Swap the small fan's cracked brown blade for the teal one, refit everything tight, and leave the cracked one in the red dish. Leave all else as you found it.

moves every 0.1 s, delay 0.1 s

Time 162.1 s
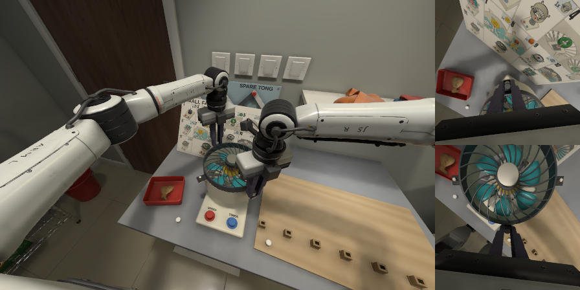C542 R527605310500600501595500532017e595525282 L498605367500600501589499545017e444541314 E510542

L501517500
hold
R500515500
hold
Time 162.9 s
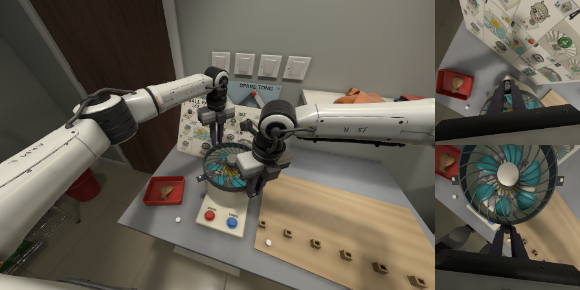C542 R526605309500600501595500532016e595525281 L498605366500600501589499545017e444540314 E510542

R500497500 L501497500
R500496500
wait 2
R500496500500500500518 L500497500500500500518
hold
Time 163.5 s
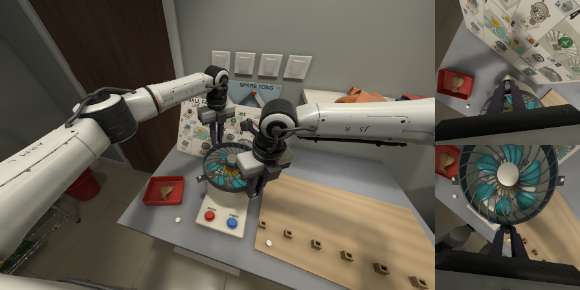C542 R526605309500600500595500532016e595525280 L498605365500600500589500545017e444540313 E510542

hold
hold
hold
L500500499
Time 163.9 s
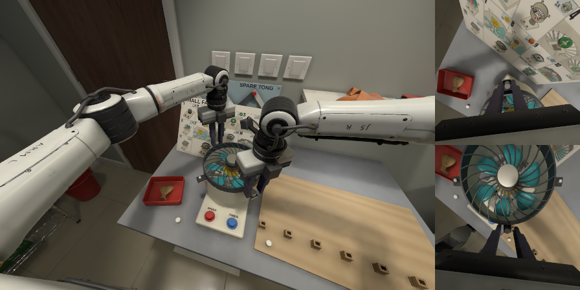C542 R526604309500600500595500532034e595524280 L498604366500600500589500545032e444540313 E510542

R500499499 L500498499
R501494498e500493498 L499492499
R503488494500503500500 L497483495500503500500
R506484489500508500500 L493475488500507500500
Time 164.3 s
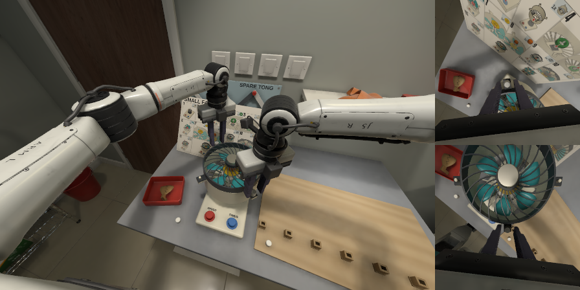C542 R527602309500600500595500532034e595523280 L498602365500600500589500545035e444539313 E510542

R508488484500512500500 L488475479500510500500
R510501481499515500500 L481485467500512500500
R511514481499517500500 L476493460500514500500
R509524483500518500500 L474499456499515500500
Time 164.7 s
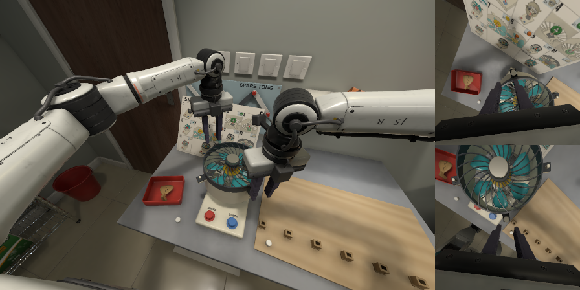C542 R530598302500600500599500516034e600520276 L493592356500600501595499532035e432535313 E510542

R508529485500518500500 L474501454498515500500
R508531486499518500500 L473501454499515501500
R508530486500518500500 L474503455499515501500
R508530485500518500500e505511498 L476508457498515500500
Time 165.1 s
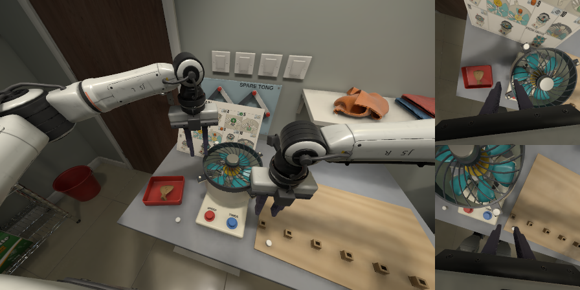C542 R534610295500600500599500488034e604525274 L481592337500600502600499509035e412537309 E510542

R508530485500518500500 L478518463498515500500
R508530485500518500500 L482530470499515501500
R508529486500518500500 L486540475499515501500
R508528487500517500500 L488545478499515500500
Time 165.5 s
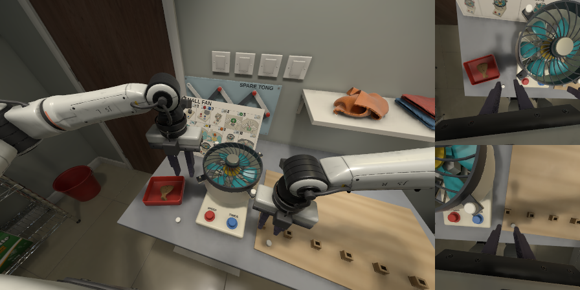C542 R538624289500600500592500461034e607531273 L472599321500600501599500486035e399541302 E510542

R506523489500514500500 L488547479499515500500e484515488
R504516492500509500500 L487547479499515500500e487515488
R503509496500505500500 L488545480500515500500
R501503498 L489543480500514500500
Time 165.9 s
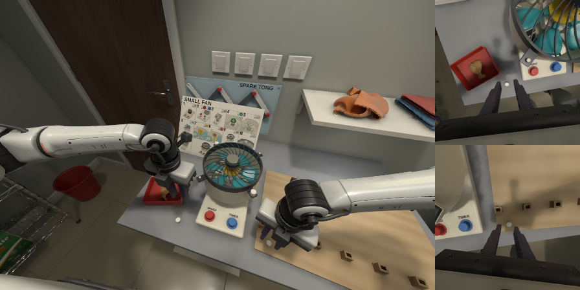C542 R540634284500600500582500443034e609537272 L466620311500600500593500464035e392549297 E510542

L491536484500511500500
L493525489500508500500
L496513494500504500500
L499505498
